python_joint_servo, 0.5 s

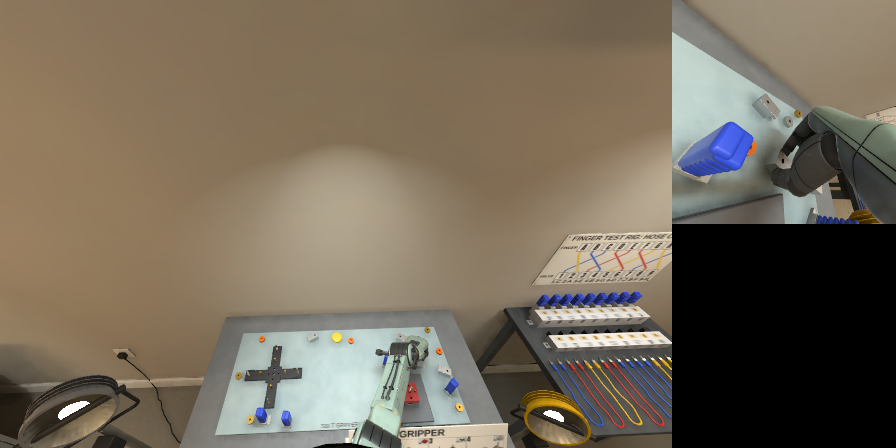R joints 23 18 52 -29 -35 16, 596 -285 35, -14 -28 -95, 90 -44 0, 8, tips 19 37 148, 21 76 149, 8 52 81, -13 49 72. Torso joints 834. Base. Camera 117 6 1069, 80 5 -60, 7 -100 0
arm.servo_j([0.402, 0.313, 0.901, -0.514, -0.619, 0.283])
arm.gripper.move(0.008)
arm.move_thumb(0.019, 0.037, 0.148)
arm.move_index(0.021, 0.076, 0.149)
arm.move_middle(0.008, 0.052, 0.081)
arm.move_ring(-0.013, 0.049, 0.072)
torso.move(0.834)
base.move(0.000, 0.000, 0.000)

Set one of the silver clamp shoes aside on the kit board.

arm.servo_j([0.371, 0.213, 1.233, -0.409, -0.835, 0.150])
arm.gripper.move(0.000)
arm.move_thumb(0.021, 0.054, 0.143)
arm.move_index(0.023, 0.060, 0.145)
arm.move_middle(0.008, 0.053, 0.076)
arm.move_ring(-0.013, 0.050, 0.068)
